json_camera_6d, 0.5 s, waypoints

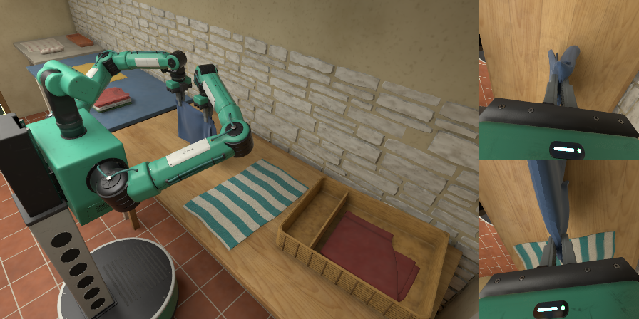R -142 -182 1264, -4 78 62, 71 -41 57, 10. L -283 -274 1373, -3 78 62, 72 -42 56, 7. Base. Camera 915, 4 -78 -62
{"right": {"position": [-0.142, -0.182, 1.264], "rotation": [-0.699, -0.466, 0.543, 0.714, -0.411, 0.567], "gripper": 0.010}, "left": {"position": [-0.283, -0.274, 1.373], "rotation": [-0.694, -0.464, 0.550, 0.719, -0.415, 0.557], "gripper": 0.007}, "base": [0.000, 0.000, 0.000]}

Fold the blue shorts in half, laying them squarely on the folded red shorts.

{"right": {"position": [-0.141, -0.201, 1.249], "rotation": [-0.699, -0.465, 0.543, 0.714, -0.411, 0.567], "gripper": 0.006}, "left": {"position": [-0.282, -0.293, 1.359], "rotation": [-0.694, -0.465, 0.550, 0.720, -0.415, 0.557], "gripper": 0.004}, "base": [0.000, 0.000, 0.000]}
